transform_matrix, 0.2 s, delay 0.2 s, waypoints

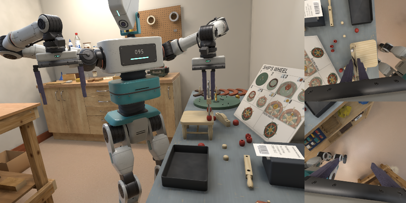R 284 -389 246, 0 0 -100, 0 -100 0, 128. L 469 156 174, 1 0 -100, -70 -71 0, 17. Base. Camera 1086 -444 392, -86 45 -25, 48 87 -9
right matrix: 1.000 0.001 0.001 0.284 0.001 -1.000 -0.001 -0.389 0.001 0.001 -1.000 0.246; gripper: 0.128
left matrix: 0.714 -0.701 0.006 0.469 -0.701 -0.714 -0.004 0.156 0.007 -0.001 -1.000 0.174; gripper: 0.017
base: 0.000 0.000 0.000

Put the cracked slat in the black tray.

right matrix: 1.000 0.001 0.001 0.284 0.001 -1.000 0.000 -0.389 0.001 0.000 -1.000 0.246
left matrix: 0.714 -0.700 0.004 0.469 -0.700 -0.714 -0.002 0.156 0.004 -0.001 -1.000 0.234; gripper: 0.000
